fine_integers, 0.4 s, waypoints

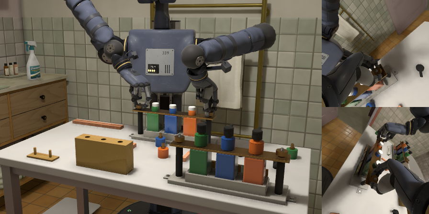R 393 -35 973, 0 0 -100, 43 90 0, 18, tips 15 30 124, 24 62 124, 6 65 125, -10 43 56, -22 42 51. L 463 211 973, 0 -1 -100, 93 -38 0, 17, tips 19 -30 124, 25 -65 125, 5 -60 124, -10 -43 55, -22 -42 51. Base. Camera 1655 211 1277, -96 -13 -24, -13 99 0
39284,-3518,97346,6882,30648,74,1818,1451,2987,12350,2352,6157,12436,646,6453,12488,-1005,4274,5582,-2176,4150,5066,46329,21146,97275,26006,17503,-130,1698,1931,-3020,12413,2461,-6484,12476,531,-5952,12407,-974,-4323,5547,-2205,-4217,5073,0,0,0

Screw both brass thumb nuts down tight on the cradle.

39199,-3430,97423,9013,30091,59,334,2184,5528,11395,2210,5156,12037,555,5106,11924,-1020,4265,5577,-2114,4104,5117,46228,21651,97339,26122,17397,59,207,807,-5624,11315,2154,-5125,12094,640,-5433,12181,-984,-4347,5534,-2173,-4218,5070,11,1,-3
